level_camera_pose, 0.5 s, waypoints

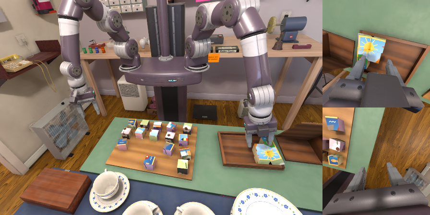R -386 456 617, 0 100 0, -96 0 -27, 60. L 338 521 432, 21 98 -3, -97 22 13, 60. Base. Camera 1357, -5 59 80, 100 9 0
R404614404500600500404500473060 L585630358521598497403522513060 B500500500

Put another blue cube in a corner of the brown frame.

R403614404 L541627375501600500401501512060
